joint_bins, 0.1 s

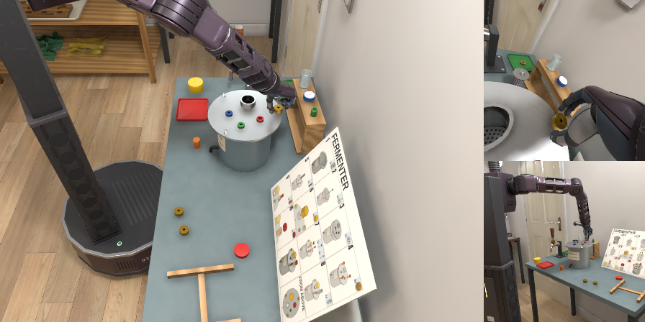R joints 88 67 -140 78 -128 4 -125, 474 -443 944, -1 0 -100, 100 0 -1, 34, tips 13 16 105, 20 63 106, 5 63 105, -8 34 56, -18 33 50. Torso joints 839. Base. Camera -65 -1129 1722, 34 55 -76, 86 -51 1

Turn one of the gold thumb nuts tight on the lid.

128 128 128 128 128 128 128 90 128 132 128 128 123 128 128 124 128 128 128 128 128 128 128 128 128 128 128
